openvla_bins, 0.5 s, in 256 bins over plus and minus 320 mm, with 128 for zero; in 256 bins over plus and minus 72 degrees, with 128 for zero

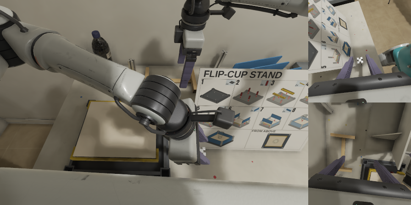R 103 -113 501, 0 56 83, -5 83 -56, 115. L 138 133 384, 52 53 67, -13 82 -55, 50. Base. Head 3 56. Camera 1330, 0 -56 -83

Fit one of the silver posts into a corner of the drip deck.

128 128 128 128 128 128 229 128 136 140 128 128 128 100 128 128 128 128 128
